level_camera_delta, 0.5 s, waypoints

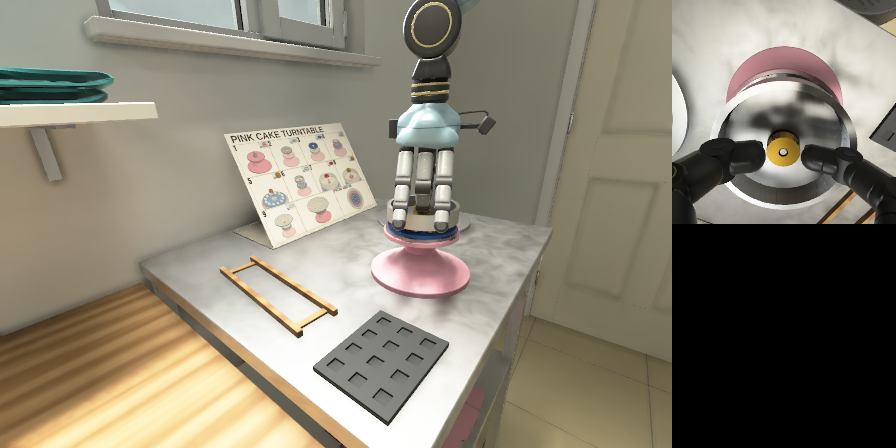R 154 175 543, 1 100 1, -31 1 -95, 29, tips 0 -28 158, 30 125 157, 0 25 160, -30 122 159. Base. Camera 315, -2 35 93, 100 4 0

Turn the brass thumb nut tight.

R502502500499386500500t500500500i500499500m500500500r500503497 B500500500
